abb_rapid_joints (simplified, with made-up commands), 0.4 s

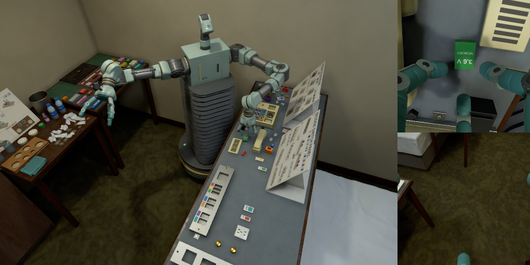R joints 151 83 -111 89 -143 91 -58, 485 -684 435, 76 -43 -49, -64 -63 -44, 142, tips 0 -82 147, 71 41 147, -71 41 147. L joints 95 21 -103 95 -115 94 -48, 502 66 47, 0 0 -100, -6 -100 0, 42, tips 0 29 146, 25 -14 147, -25 -15 147. Torso joints 292. Base. Camera 1443 -535 1182, -67 21 -71, 35 93 -6
T_ROB_R: MoveAbsJ [150.7,82.7,-111.4,88.7,-142.5,90.8,-58.1], v10, fine, tool0;
T_ROB_R: g_MoveTo 142.1;
T_ROB_R: Set_thumb [0.0,-81.9,146.7];
T_ROB_R: Set_index [70.7,40.8,146.7];
T_ROB_R: Set_middle [-70.8,40.8,146.7];
T_ROB_L: MoveAbsJ [94.6,21.1,-102.7,95.5,-115.2,93.8,-48.1], v10, fine, tool0;
T_ROB_L: g_MoveTo 41.8;
T_ROB_L: Set_thumb [0.0,28.6,146.2];
T_ROB_L: Set_index [25.1,-14.1,146.8];
T_ROB_L: Set_middle [-25.3,-14.7,146.6];
Set_torso [291.9];
Set_base [0.0,0.0,0.0];

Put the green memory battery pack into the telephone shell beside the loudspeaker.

T_ROB_R: Set_thumb [0.0,-81.8,146.7];
T_ROB_R: Set_middle [-70.7,40.8,146.8];
T_ROB_L: MoveAbsJ [93.1,21.2,-103.7,95.6,-116.1,92.1,-49.6], v20, fine, tool0;
T_ROB_L: g_MoveTo 41.6;
T_ROB_L: Set_thumb [0.0,28.4,146.2];
T_ROB_L: Set_index [25.7,-14.0,146.9];
T_ROB_L: Set_middle [-25.1,-14.4,146.6];
